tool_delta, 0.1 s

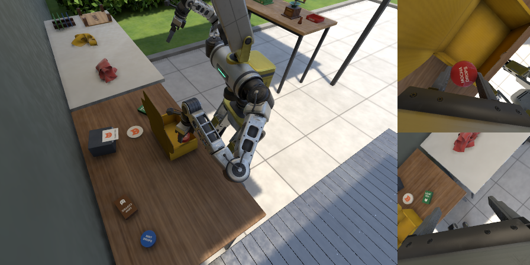R -155 518 1158, -50 87 3, 6 0 100, 110. L -55 725 585, -17 98 11, 53 0 85, 56. Base. Camera 853, 1 77 64, 100 -2 0

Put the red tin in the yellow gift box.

R500500500 L549522513496501517494 B500500500
